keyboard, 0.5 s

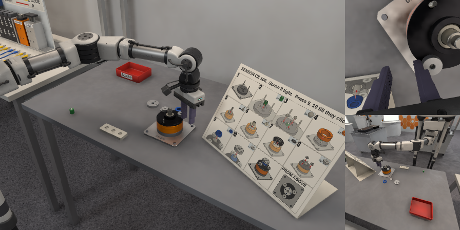R 57 610 871, 0 100 0, -60 0 80, 32. Base. Camera 693, 0 57 82, 100 0 0

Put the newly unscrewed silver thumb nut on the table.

> d8 r2 w16 e4 B 0 0 0.1
